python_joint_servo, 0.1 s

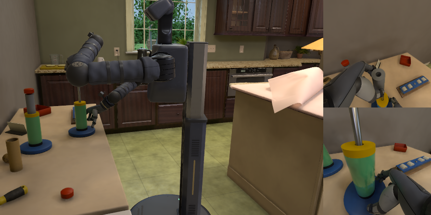R joints 42 50 -81 122 -2 -65 126, 488 -121 42, 30 49 -82, 89 -46 5, 72, tips 15 3 125, 24 90 125, 6 90 125, -9 40 66, -21 39 59. L joints 86 18 -68 114 50 -92 111, 510 -72 352, 12 -53 -84, -97 -23 0, 29, tips 15 -24 124, 24 -68 126, 7 -69 125, -10 -42 57, -22 -42 51. Torso joints 693. Base. Camera 109 1299 546, -4 -96 -27, -100 3 2
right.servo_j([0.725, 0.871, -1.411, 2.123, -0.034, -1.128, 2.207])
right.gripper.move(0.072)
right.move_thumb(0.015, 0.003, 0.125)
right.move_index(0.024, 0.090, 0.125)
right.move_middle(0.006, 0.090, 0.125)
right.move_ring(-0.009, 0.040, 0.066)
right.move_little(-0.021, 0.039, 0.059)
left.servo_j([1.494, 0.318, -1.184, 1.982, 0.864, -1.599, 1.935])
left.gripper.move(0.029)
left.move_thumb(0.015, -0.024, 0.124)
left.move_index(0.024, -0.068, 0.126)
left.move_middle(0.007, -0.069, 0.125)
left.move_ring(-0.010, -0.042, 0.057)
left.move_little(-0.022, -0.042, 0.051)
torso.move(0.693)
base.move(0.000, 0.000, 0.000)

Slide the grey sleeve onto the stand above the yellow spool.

right.servo_j([0.733, 0.874, -1.408, 2.134, -0.021, -1.138, 2.200])
left.servo_j([1.509, 0.283, -1.195, 1.956, 0.865, -1.588, 1.942])
left.gripper.move(0.014)
left.move_thumb(0.017, -0.046, 0.118)
left.move_index(0.023, -0.058, 0.123)
left.move_middle(0.006, -0.057, 0.122)
left.move_ring(-0.010, -0.041, 0.057)
left.move_little(-0.021, -0.041, 0.052)
torso.move(0.687)
